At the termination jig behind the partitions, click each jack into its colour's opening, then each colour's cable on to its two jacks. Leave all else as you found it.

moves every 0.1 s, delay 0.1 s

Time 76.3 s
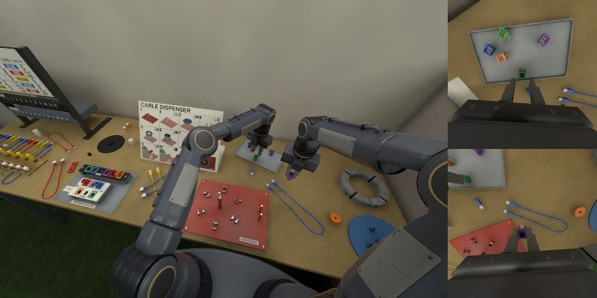C547 R561635339499600500589500454016e570540270 L539659388500600499573500431028e479592337

R499499499 L500505501
L499501499
hold
hold
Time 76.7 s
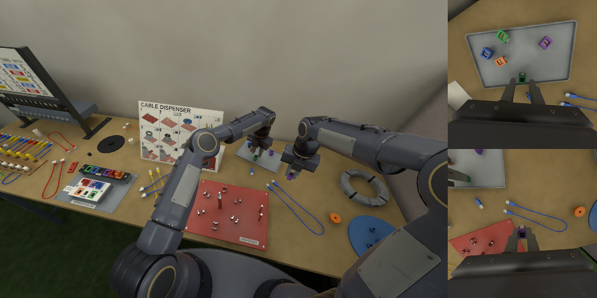C547 R561635339500600500589500454016e570540270 L539662389500600500573500431028e480594338

hold
L500501499500499500500
L499504498
L499509498
L499512499
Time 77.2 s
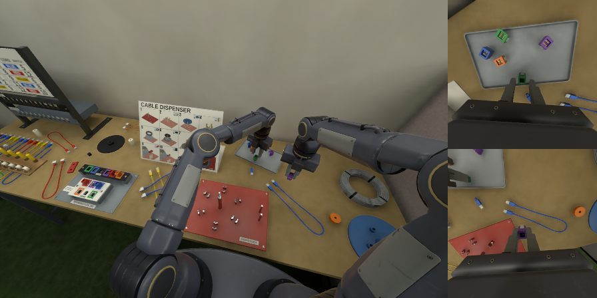C547 R561635339500600500589500454016e570540270 L539663389500600500573500432028e480594338

L499513499500499500500
L499511499
L499506499
hold
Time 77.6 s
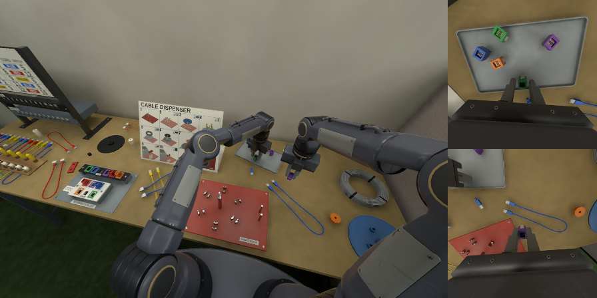C547 R561635339500600500589500454016e570540270 L539668389500600500574500433028e480597338

hold
L500499498500500500472
hold
hold
L499499499
